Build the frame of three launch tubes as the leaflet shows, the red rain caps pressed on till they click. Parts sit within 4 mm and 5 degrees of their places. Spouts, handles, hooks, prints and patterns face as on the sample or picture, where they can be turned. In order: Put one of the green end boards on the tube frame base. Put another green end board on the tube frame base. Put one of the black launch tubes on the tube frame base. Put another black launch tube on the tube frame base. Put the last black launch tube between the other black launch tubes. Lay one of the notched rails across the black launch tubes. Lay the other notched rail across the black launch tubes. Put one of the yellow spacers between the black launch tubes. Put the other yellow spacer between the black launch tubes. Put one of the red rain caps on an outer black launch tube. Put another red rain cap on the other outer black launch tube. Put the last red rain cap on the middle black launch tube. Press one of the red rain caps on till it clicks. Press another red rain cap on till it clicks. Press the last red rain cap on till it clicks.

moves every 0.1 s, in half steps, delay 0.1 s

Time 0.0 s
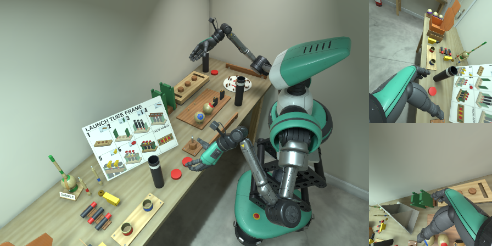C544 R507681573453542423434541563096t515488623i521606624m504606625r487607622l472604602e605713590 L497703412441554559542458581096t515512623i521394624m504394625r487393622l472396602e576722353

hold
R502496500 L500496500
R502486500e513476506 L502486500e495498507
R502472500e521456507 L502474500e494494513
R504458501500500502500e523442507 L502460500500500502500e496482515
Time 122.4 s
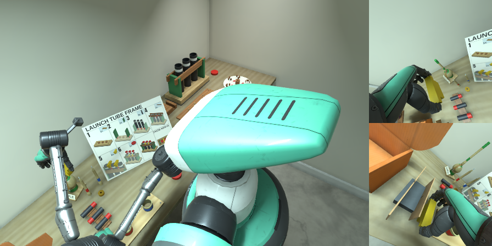C544 R406753334500600499421500561077t515502624i521594626m504594625r487589621l472590608e474680386 L376677383502600499589498454078t515497625i521402627m504404625r488408622l472407608e426661300

R524440553499482492500 L474498514
R530432567499478492500e497454609 L491496505
R537426574499476494500e504444617
R541424577499474494500 L502498500
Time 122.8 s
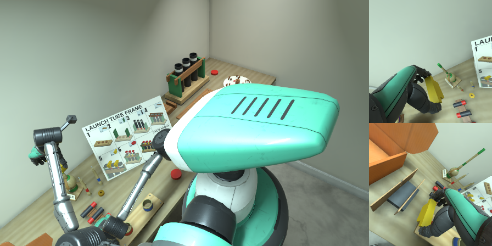C544 R410741344504600499414504551077t515502624i521594626m504594625r487589621l472591608e473674404 L370677387501600500590499456078t515497625i521402627m504404625r488408622l472407608e426658304

R545424576500476498500
R543424577500478502500
R543430575501480506500
R540436569501482508500
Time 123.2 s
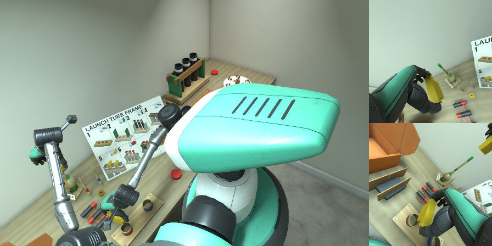C544 R420724361503600500406503535077t515502624i521594626m504594625r487589621l472591608e482661432 L370677387500600500590500456078t515497625i521402627m504404625r488408622l472407608e426658304

R532448554501486506500
R522462539501492504500
R511482521502496502500
hold
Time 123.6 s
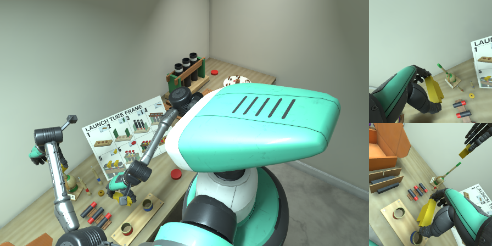C544 R426715371499600500404499527077t515502624i521594626m504594625r487589621l472591608e489656441 L370677387500600500590500456078t515497625i521402627m504404625r488408622l472407608e426658304

hold
R500498498
hold
hold
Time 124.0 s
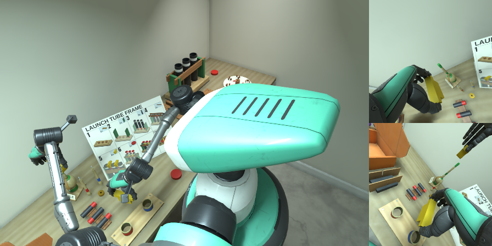C544 R426714372499600501403498526077t515502624i521594626m504594625r487589621l472591608e489656441 L370677387501600500590500456078t515497625i521402627m504404625r488408622l472407608e426658304

hold
R500500500
hold
R500502502
Lt501488500i499503500
R500500500
